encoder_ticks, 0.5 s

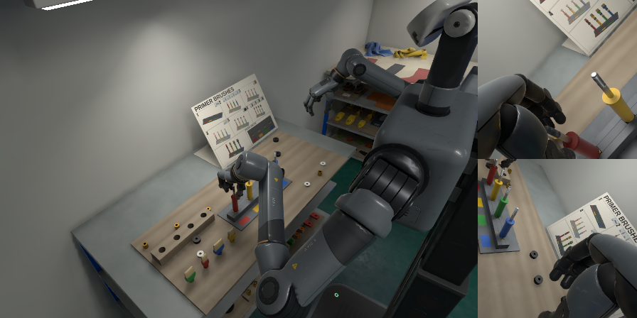R joints -14 56 22 140 75 -82 -5, 424 -316 249, 0 -1 -100, 80 59 0, 39, tips 17 18 124, 26 73 124, 6 74 124, -13 40 66. L joints 17 51 -38 128 23 -72 42, 515 146 141, 5 4 -100, -95 30 -3, 32, tips 17 -22 123, 26 -70 124, 6 -71 124, -13 -42 61. Torso joints 750. Camera 38 711 875, 48 -61 -63, -81 -58 -6
1894,2687,2304,3641,2906,1119,1990,39,17,18,124,26,73,124,6,74,124,-13,40,66,2239,2625,1610,3509,2308,1226,2522,32,17,-22,123,26,-70,124,6,-71,124,-13,-42,61,750

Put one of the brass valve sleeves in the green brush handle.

1835,2653,2188,3634,2924,1178,1741,39,17,19,123,26,75,125,6,75,124,-13,40,67,2282,2570,1633,3345,2298,1239,2580,39,16,-19,124,26,-74,125,6,-75,125,-13,-40,66,750
